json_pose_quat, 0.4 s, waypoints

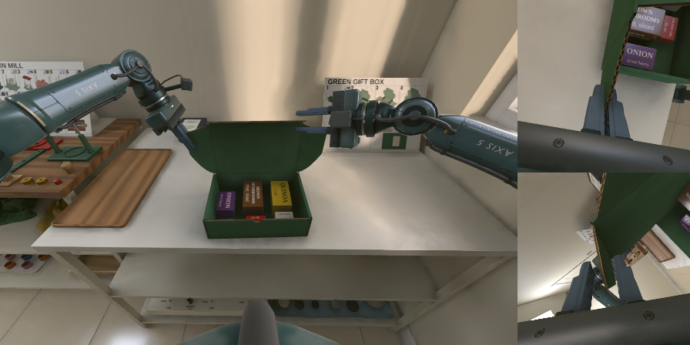R 556 -102 276, 51 82 -27, -45 -1 -89, 26. L 596 189 190, 2 -41 -91, -100 -1 -2, 2. Base. Head 0 39. Camera 115 0 479, 78 0 -63, 0 -100 0
{"right": {"position": [0.556, -0.102, 0.276], "rotation": [0.603, -0.710, 0.360, -0.052], "gripper": 0.026}, "left": {"position": [0.596, 0.189, 0.190], "rotation": [0.140, 0.693, -0.690, 0.156], "gripper": 0.002}, "base": [0.000, 0.000, 0.000], "head": [-0.001, 0.681]}

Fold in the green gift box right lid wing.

{"right": {"position": [0.542, -0.140, 0.286], "rotation": [0.589, -0.754, 0.283, -0.073], "gripper": 0.038}, "left": {"rotation": [0.140, 0.692, -0.690, 0.156], "gripper": 0.000}, "head": [-0.002, 0.681]}
